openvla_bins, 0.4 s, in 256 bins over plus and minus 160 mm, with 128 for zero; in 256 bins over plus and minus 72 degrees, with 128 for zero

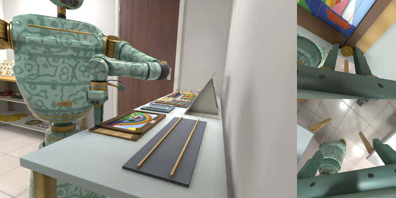R -503 -158 281, -5 99 16, -87 3 -48, 110. L -195 83 693, -5 99 16, 0 16 -99, 33. Base. Camera 240, 5 -99 -16

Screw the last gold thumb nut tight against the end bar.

128 128 128 128 128 128 255 128 129 128 133 42 114 77 128 128 128
